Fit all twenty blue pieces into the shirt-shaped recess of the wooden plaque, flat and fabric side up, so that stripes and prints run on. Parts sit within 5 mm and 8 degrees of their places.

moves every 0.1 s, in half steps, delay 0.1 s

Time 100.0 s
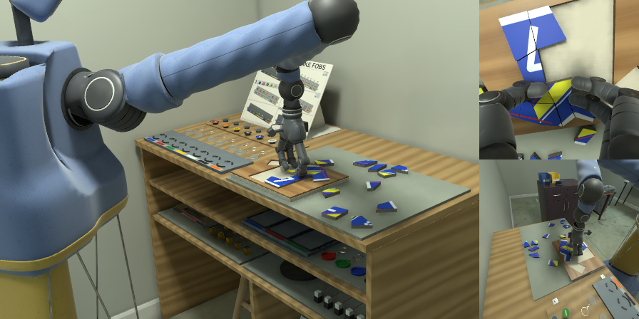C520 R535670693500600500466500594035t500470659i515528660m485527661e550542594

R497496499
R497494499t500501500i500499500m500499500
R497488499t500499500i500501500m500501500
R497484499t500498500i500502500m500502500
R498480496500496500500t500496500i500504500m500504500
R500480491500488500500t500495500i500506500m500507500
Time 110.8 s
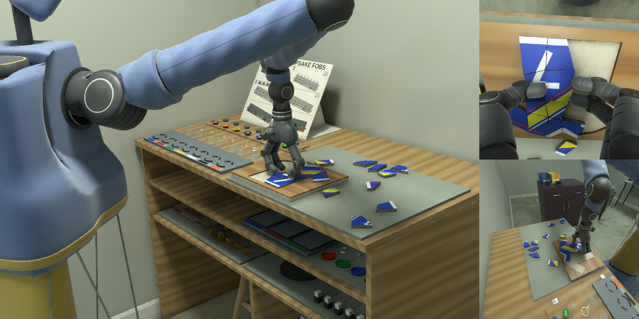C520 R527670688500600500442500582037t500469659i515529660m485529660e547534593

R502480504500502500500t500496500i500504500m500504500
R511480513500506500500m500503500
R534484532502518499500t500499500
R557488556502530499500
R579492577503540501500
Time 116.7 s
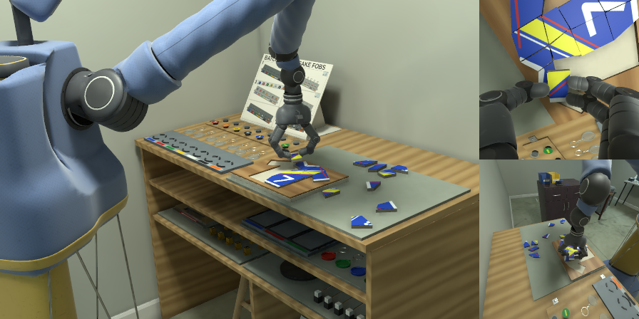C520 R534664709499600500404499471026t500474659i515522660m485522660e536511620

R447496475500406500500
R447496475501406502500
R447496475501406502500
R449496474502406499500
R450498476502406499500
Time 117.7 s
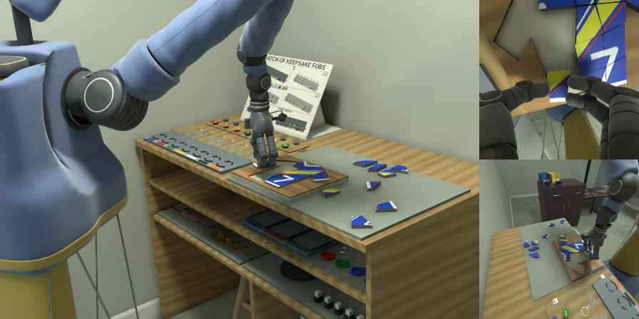C520 R509665696500600500536500407026t500474659i515522660m485522660e533505619

R489514496498484501500
R495510498501496502500
R497506499
hold
R497498499
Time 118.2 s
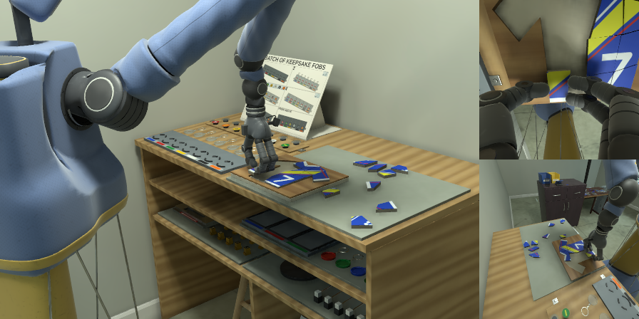C520 R507668696499600500547500412026t500474659i515522660m485522660e534507620

hold
R497498499
hold
hold
hold
R499498498
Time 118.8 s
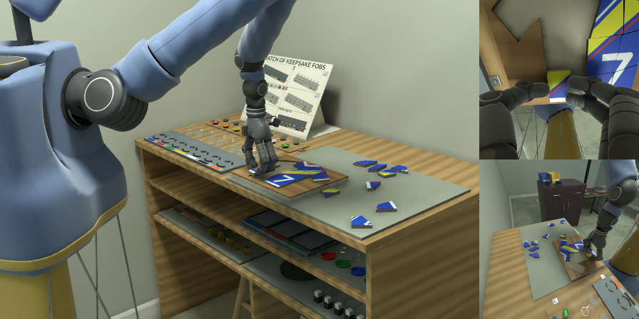C520 R507669696499600500547500412026t500474659i515522660m485522660e534507620

R499498498499498498500
R497498499
hold
hold
R496498497
R495502498502498499500
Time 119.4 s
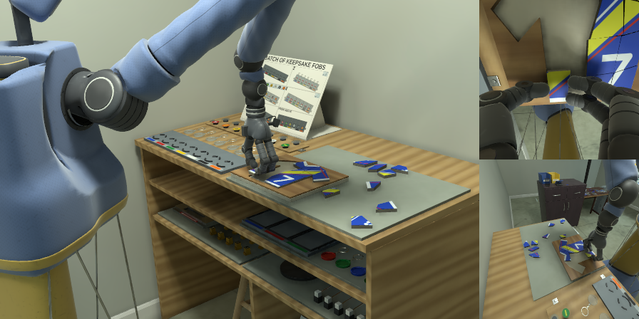C520 R507669696500600500548500412026t500474659i515522660m485522660e533507621

R495506498
R496508500500498500500
R496506500
R494504501
R494502501
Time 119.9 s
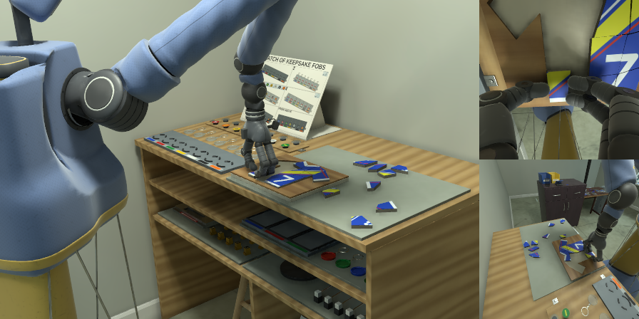C520 R507671696500600500549500413026t500474659i515522660m485522660e534508622

hold
hold
R496496497t500503499i500498500m500498500
R496494497t500501500i500499500m500499500
R496488497t500499500i500501500m500501500
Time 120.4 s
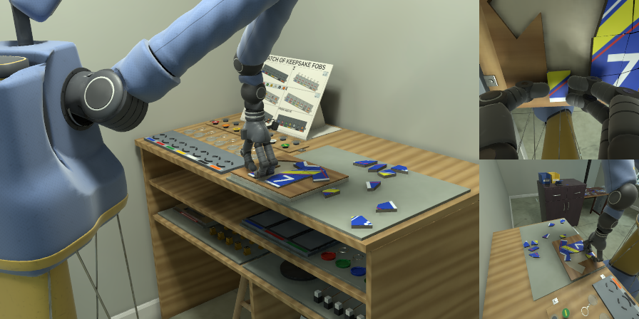C520 R506671696500600500549500413026t500474659i515522660m485522660e534508623

R497482499t500497500i500502500m500503500
R501476497500504500500t500496500i500504500m500504500
R509476491500512500500t500490500i500511500m500511500
R530480474500534500500t500492500i500511500m500510500
R553484458499558498500t500495500i500508500
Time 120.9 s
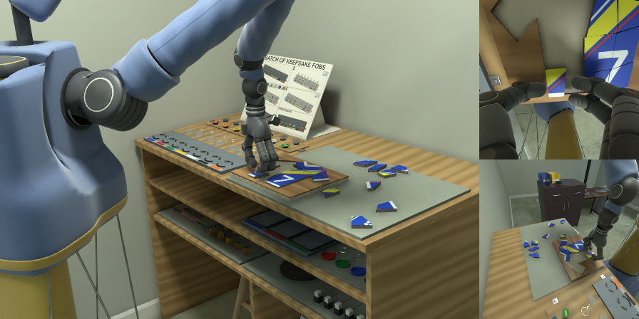C520 R510666693500600500538500408044t500465659i515531660m485531660e534507615

R573492444497576499500
R582496437497586499500
R585496433497592499500
R585496433497592499500e504530409
R585496433496592497500e499526418
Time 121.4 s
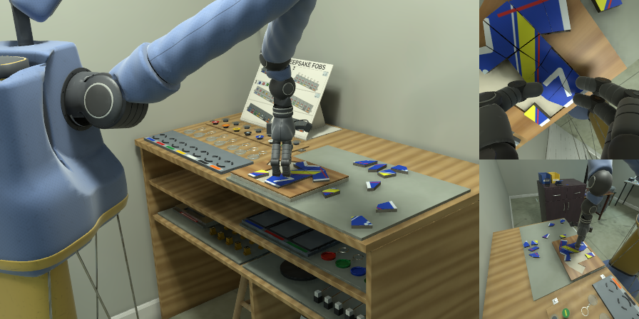C520 R531666677498600500462499407048t500463659i515535660m485534660e536515588

R587496432496594497500e495524427
R587498432497594499500e493524432
R587498432497592499500
R587498432497592499500
R589496431497592499500
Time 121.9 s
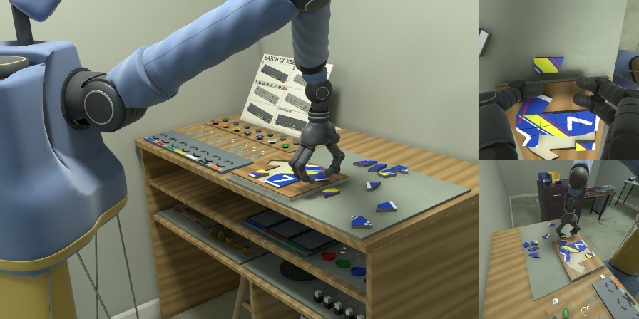C520 R555666659497600501405497469048t500463659i515535660m485534660e534521568

R589496431497592499500
R585496433497592499500
R585496433497592499500
R586498430497592499500
R585500433497590499500
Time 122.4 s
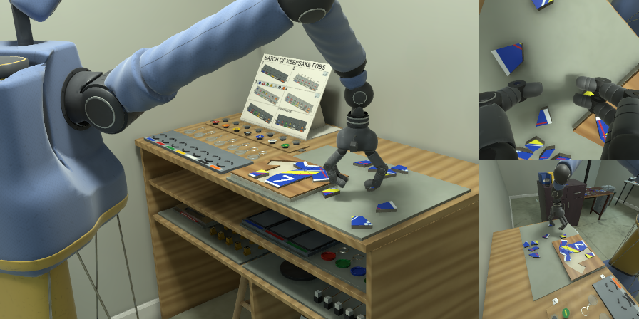C520 R579666641497600502414496551048t500463659i515535660m485534660e531525557

R582502435499586498500
R567508446499574498500
R551516459499556498500
R530522476499534498500
R513522489499516498500
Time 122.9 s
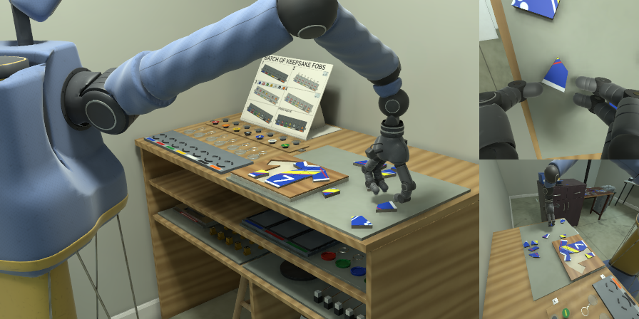C520 R595670628498600504458496591048t500463659i515535660m485534660e532532551

R502518495
R497512499
R496504500
hold
hold
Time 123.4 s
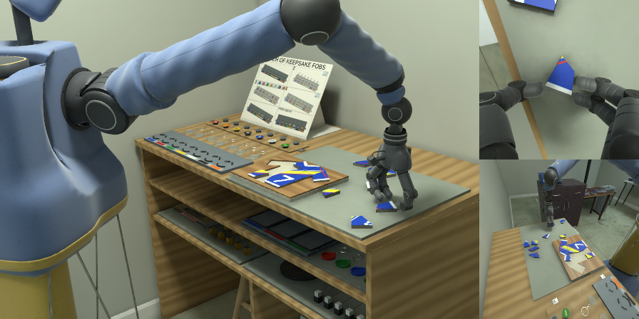C520 R596673628498600503460496592048t500463659i515535660m485534660e533534552

hold
hold
hold
R498496501
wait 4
R498500501
R498504501
R498506501
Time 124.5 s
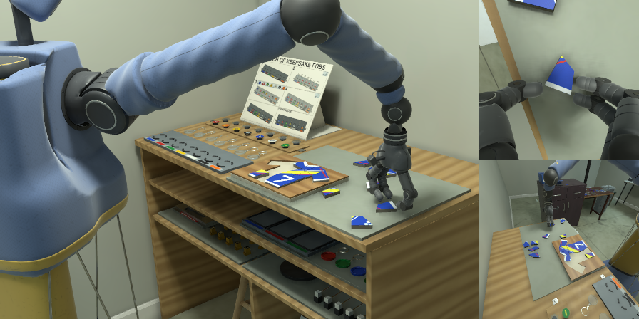C520 R596674628498600503460496592048t500463659i515535660m485534660e533535552

R497504499
hold
hold
hold
Rt500505500i500495500m500495500
R498496496499502498500
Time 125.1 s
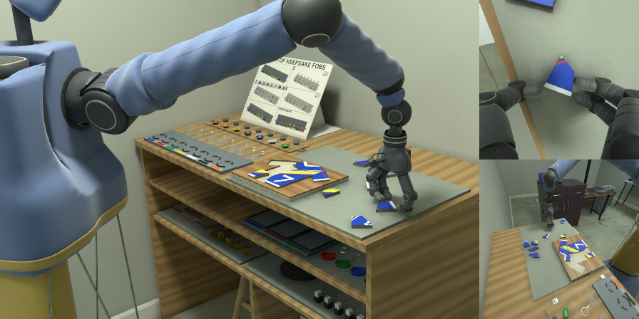C520 R596675628498600503460496592048t500464659i515535660m485534660e533535552

Ri500495500m500495500
Rt500506500i500495500m500495500
Rt500501500i500499500m500499500
Rt500502498i500499499m500498499
Rt500503497i500498498
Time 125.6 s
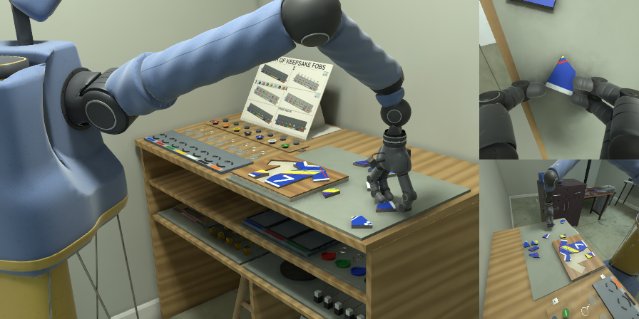C520 R596675628499600503461497592039t500468659i515530660m485530661e533535552

hold
Rt500504499i500497499m500497499
hold
R497494499
R497482499
